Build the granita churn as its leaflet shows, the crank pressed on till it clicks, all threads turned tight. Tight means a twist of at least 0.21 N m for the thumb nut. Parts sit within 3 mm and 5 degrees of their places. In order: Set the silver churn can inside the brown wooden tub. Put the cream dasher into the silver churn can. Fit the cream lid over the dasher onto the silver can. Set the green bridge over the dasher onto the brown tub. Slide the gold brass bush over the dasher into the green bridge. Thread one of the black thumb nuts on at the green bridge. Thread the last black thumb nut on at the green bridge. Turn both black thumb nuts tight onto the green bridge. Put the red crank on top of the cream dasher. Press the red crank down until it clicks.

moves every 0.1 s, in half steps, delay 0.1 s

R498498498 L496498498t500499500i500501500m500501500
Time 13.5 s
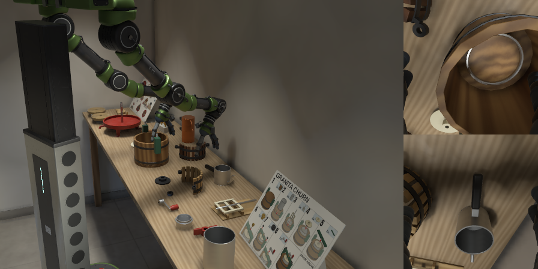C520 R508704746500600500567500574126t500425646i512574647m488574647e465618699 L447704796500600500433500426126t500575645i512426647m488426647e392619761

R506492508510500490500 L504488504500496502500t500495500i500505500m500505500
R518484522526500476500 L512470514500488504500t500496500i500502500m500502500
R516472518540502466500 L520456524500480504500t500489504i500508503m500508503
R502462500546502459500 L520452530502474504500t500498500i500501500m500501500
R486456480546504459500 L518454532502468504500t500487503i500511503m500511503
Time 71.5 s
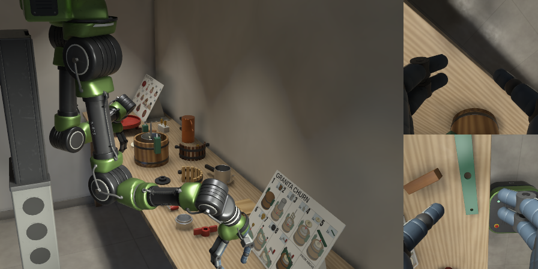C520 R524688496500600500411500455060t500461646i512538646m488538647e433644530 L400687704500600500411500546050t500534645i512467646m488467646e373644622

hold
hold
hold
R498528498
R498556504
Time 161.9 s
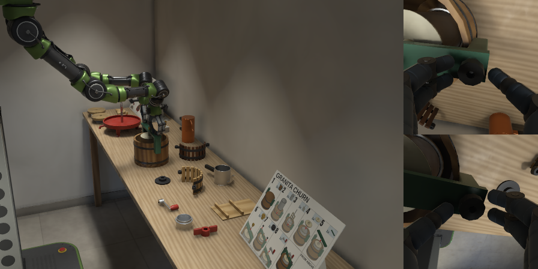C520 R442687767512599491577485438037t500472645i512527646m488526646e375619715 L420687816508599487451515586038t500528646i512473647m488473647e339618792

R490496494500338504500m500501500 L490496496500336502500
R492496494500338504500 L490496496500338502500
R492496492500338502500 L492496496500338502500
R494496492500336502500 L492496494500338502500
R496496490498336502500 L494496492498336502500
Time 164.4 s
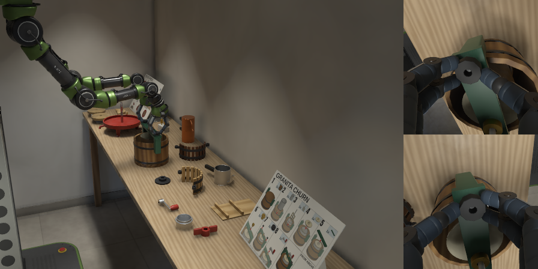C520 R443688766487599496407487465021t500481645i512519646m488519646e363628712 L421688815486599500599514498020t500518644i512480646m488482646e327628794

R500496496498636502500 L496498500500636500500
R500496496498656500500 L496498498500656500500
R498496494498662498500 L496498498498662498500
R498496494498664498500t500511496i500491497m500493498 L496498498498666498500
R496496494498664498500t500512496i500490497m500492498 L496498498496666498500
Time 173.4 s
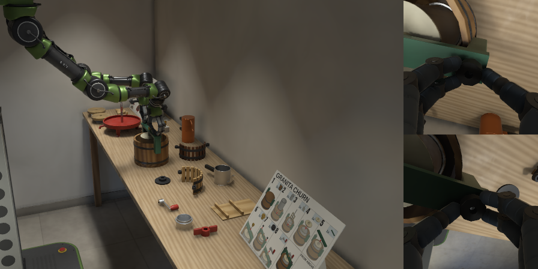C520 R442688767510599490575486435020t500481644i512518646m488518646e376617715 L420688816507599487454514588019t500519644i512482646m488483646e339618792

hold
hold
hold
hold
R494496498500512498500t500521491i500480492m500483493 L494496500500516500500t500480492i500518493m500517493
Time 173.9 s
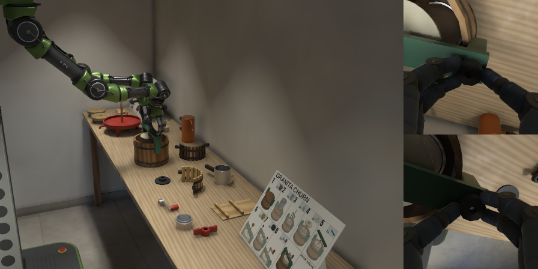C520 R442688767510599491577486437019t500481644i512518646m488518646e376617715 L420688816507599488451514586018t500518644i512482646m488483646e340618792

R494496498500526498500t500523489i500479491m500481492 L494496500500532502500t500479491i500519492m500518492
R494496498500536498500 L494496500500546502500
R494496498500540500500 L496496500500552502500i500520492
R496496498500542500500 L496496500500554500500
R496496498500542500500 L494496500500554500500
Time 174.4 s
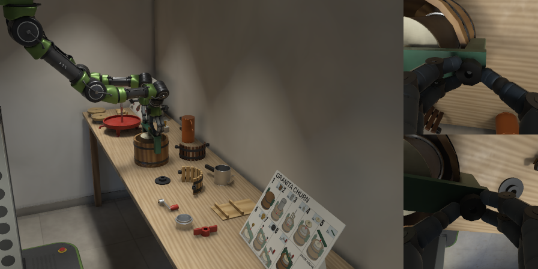C520 R442688767509599489564486424019t500481644i512518646m488518646e374619714 L421688816503599486473514595018t500518644i512482646m488483645e338619792

R496496498500542500500 L494496500500554500500
R496496500500544500500 L494496500500554500500
R496496498500544498500 L496496500500554500500
R496496498500542498500 L496496500500552500500
R496496498500530498500 L496496500500538500500
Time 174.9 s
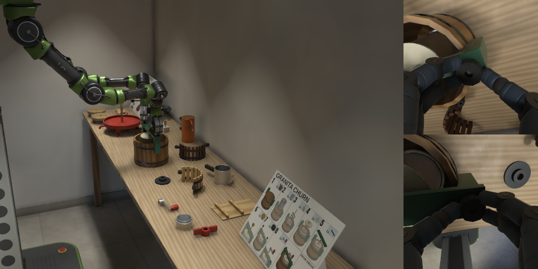C520 R442688767505599487540486409019t500481644i512517646m488519646e372622713 L421688816498599486508514599018t500518644i512482646m488483645e335622791

L494496500
Rt500522490i500483493m500479491
hold
L494496500500504500500
hold
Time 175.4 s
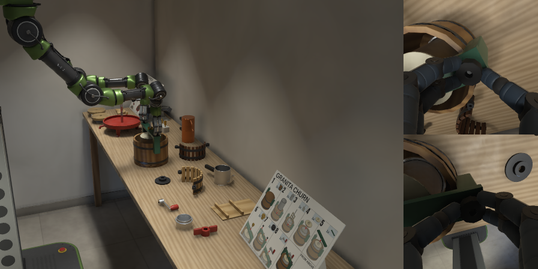C520 R442688767504599487531486406018t500482644i512515645m488519646e371623712 L421688816497599486520514597018t500518644i512482646m488483645e333624791

hold
hold
hold
R498496498500516500500 L496496500500514500500
R500494498500532500500 L496496498500526498500
R502494498500542500500 L498496498500536498500
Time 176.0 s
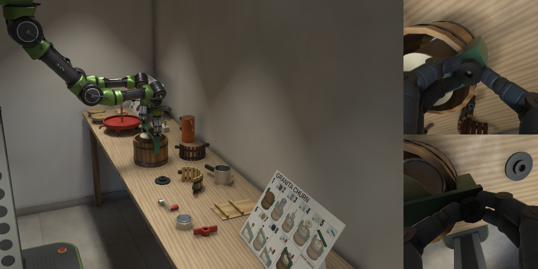C520 R442688767504599487528486405018t500482644i512515645m488519646e371623712 L421688816496599487524514596018t500518644i512482646m488483645e333624791

R500496500500546500500 L498496498500538498500
R500496500500546498500i500486494m500477490 L498496498500540500500
R500496500500546498500 L496496498500540500500
R500496500500546498500 L496496498500540500500
R500496500500544498500 L496496498500538500500
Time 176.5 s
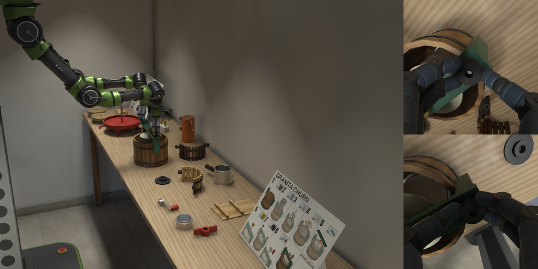C520 R442688767499599486498486401017t500482644i512513645m488520646e369625711 L421688816494599488547514587018t500519644i512482646m488484645e331625791

R500494500500532498500 L496496498498528500500
L496496500498518500500
hold
R498496500t500521491i500488495m500474489
hold
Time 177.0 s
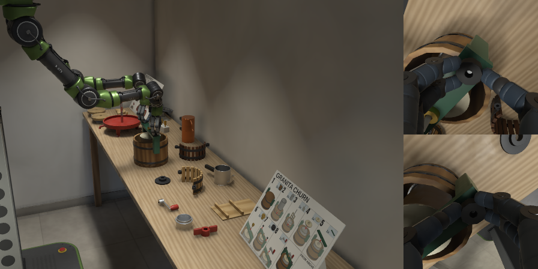C520 R443688767497599486482486403017t500482643i512513645m488521646e367626710 L421688816492599489559514580019t500519644i512482646m488484645e330626791

hold
Rt500511496i500494497m500486495 Lt500489496i500511496m500509497
Rt500500499i500499500m500499500 Lt500499500i500501500m500501500
R498496500500502500500t500499500i500502500m500501500 Lt500501500i500499500m500498500
R498496500t500497500i500503500m500502500 Lt500502500i500497500m500497500
Rt500497500i500504500m500503500 Lt500503500i500497500m500496500
Rt500497500
Rt500499500m500502500
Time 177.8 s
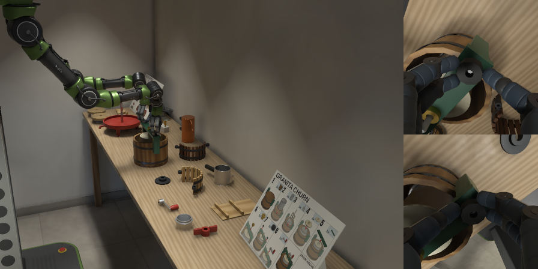C520 R443688767497599486481486403023t500479644i512516645m488524647e367626710 L421688816492599488559514579025t500522645i512479646m488480646e330626792

Rt500498501i500506501m500500499 L498498498i500498500m500497500
R498484498t500498502i500507501 L498486498t500501500i500498500m500497500
R498456498t500497501 L498464498
R496434480500498500500t500492501i500509501m500505501 L494446510500498500500t500502500i500498500m500498500
R491426450504494500500 L482440534500492500500t500502501
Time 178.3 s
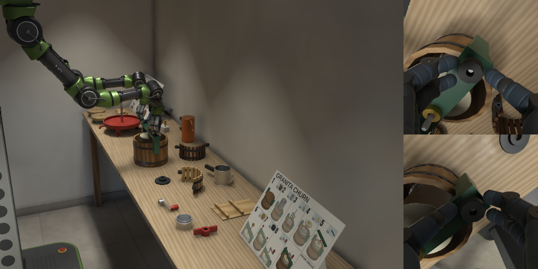C520 R443686767497599486481486403031t500476645i512523646m488525646e367626710 L421686816492599488560514579031t500524645i512476646m488477646e329626792

R485442414506490500500i500506500 L473452562500488500500m500499501
R481468386506486500500 L463470584500482500500
R476492372504484500500 L457484601500480500500
R474510364504484500500 L455494609500478500500
R472518364504484498500 L455496611500478500500
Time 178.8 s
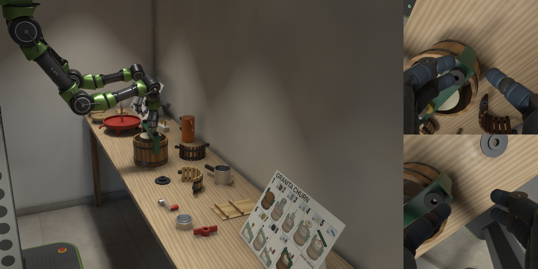C520 R440676751499599490488490401044t500469645i512530647m488530647e362632701 L416678828493599488553514584034t500526646i512475646m488475647e327627796

R470520364504484498500 L455498611502478500500
R470520364504484496500 L459498599502480500500
R468520362504486496500 L465498582502482500500
R468520362504486494500 L475498556
R466520362504486494500 L484498532500492500500
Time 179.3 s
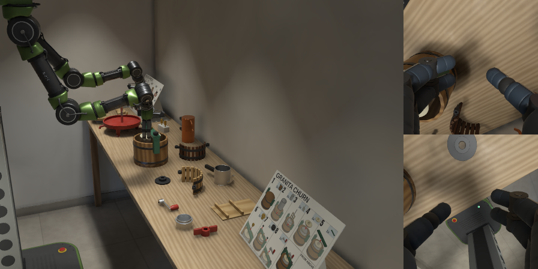C520 R435680724502600493499493400044t500469645i512530647m488530647e352639688 L408678849495599487540514590034t500526646i512475646m488475647e325627804

R466520364502488494500
R466520364504488492500
R464518364504488492500
R464518366504488490500
R467516376502490492500
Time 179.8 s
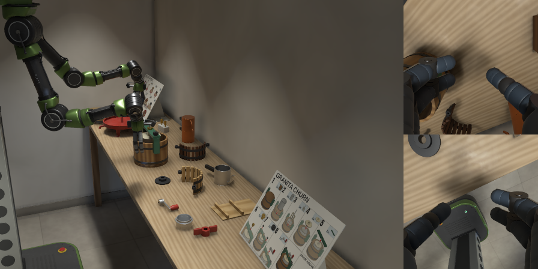C520 R429685694508600497508497400044t500469645i512530647m488530647e339643679 L407678853495599487537514592034t500526646i512475646m488475647e325626806

R471514396502492492500
R477510426
R485504458
hold
hold
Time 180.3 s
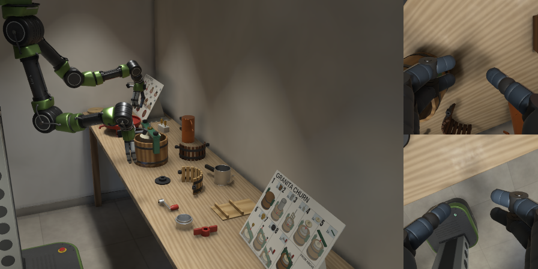C520 R424687678512599499512498401044t500469645i512530647m488530647e335644677 L407678853495599487537514592034t500526646i512475646m488475647e325626806

hold
hold
B500498501
B501490505
B502480510
B502469516
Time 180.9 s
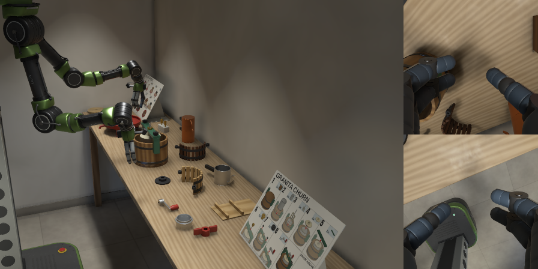C520 R425687677512599499513497401044t500469645i512530647m488530647e336644676 L406678853495599486536514592034t500526646i512475646m488475647e325626805

B503460520
L502496490 B504451524
B505445528
B505441530
B505440531
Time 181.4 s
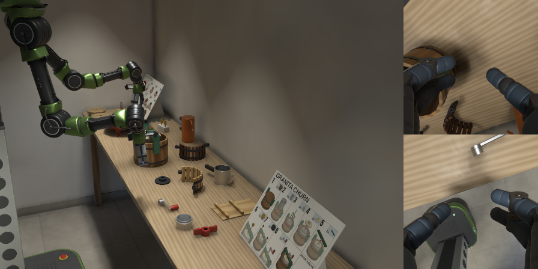C520 R441687668512599500522497402044t500469645i512530647m488530647e355644657 L407678841497599486528514595034t500526646i512475646m488475647e331626784

B505439531
B506441531
B505444529
B504450526
B503457522
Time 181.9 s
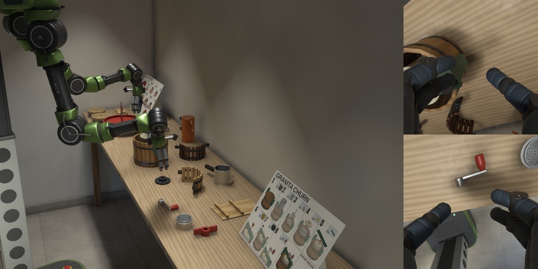C520 R461687660512599501532497405044t500469645i512530647m488530647e374644642 L409678829498599486518514597034t500526646i512475646m488475647e338626767

B503465518
B502475513
B501486507
hold
hold
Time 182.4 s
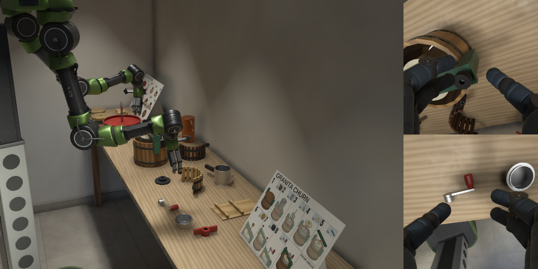C520 R473687656512599502537498407044t500469645i512530647m488530647e386644633 L411678821499599486512514598034t500526646i512475646m488475647e344626756

hold
hold
hold
hold
hold
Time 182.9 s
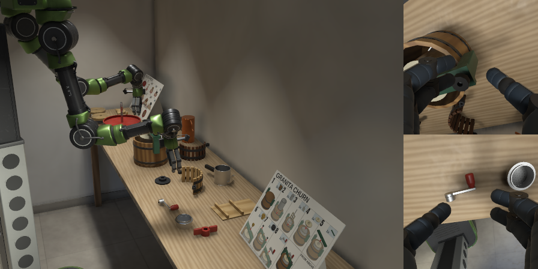C520 R472687657512599502537497407044t500469645i512530647m488530647e386644633 L410678822499599486512514598034t500526646i512475646m488475647e344626756

hold
hold
R496524502500496502500
R498554500498494506500
R500588500498490510500
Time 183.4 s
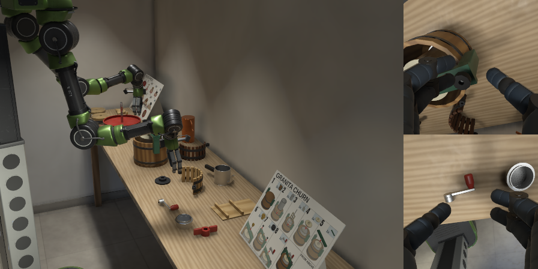C520 R472688657512599502537497407044t500469645i512530647m488530647e387644633 L411678822499599486512514598034t500526646i512475646m488475647e344626755

R500610500496488512500
R500622500496486512500
R498622500496486512500
R498606500498488510500
R496584500498490508500
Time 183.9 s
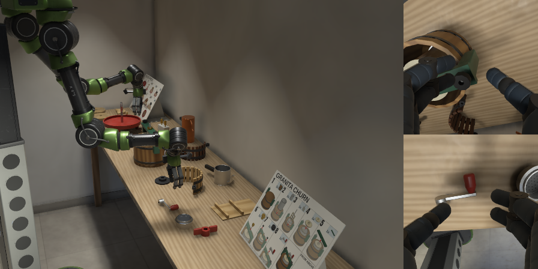C520 R473709657504600500545499411044t500469645i512530647m488530647e392642634 L411678822499599486512514598034t500526646i512475646m488475647e344626755

R496552500
hold
hold
hold
hold
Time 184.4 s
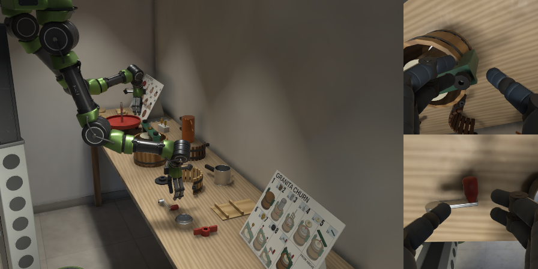C520 R472720657500600500549499413044t500469645i512530647m488530647e397641635 L411678822499599486512514598034t500526646i512475646m488475647e344626755

R500524500
R502548498502500500500
R502568498
R502572498
R500564500
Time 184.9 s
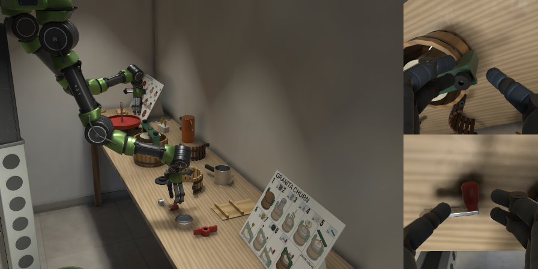C520 R473727657500600500549500413044t500469645i512530647m488530647e400640635 L411678822499599486512514598034t500526646i512475646m488475647e344626755

R498550500500500500500
R496530500
hold
hold
Rt500504500i500496500m500495499
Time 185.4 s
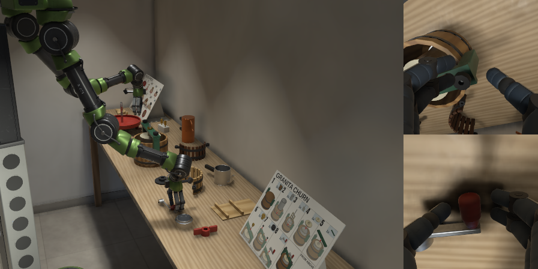C520 R473736657500600500549500413044t500469645i512530647m488530647e406638635 L411678822499599486512514598034t500526646i512475646m488475647e344626755

Rt500505500i500495500m500494499
Rt500505500
Rt500505500i500495500m500495500
Rt500505500i500495500m500496500
Rt500505500i500495500m500496500
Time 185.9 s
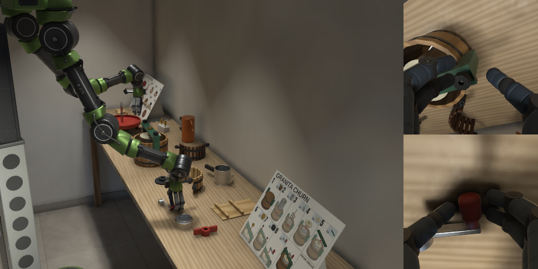C520 R473736657500600500549500413032t500475645i512525646m488523646e406638635 L411678822499599486512514598034t500526646i512475646m488475647e344626755

Rt500505500i500495500m500496500
Rt500505500i500495500m500496500
Rt500505500i500495500m500496500
Rt500501500i500495500m500496500
Rt500506498i500496499m500496499
Rt500517493i500488496m500488496
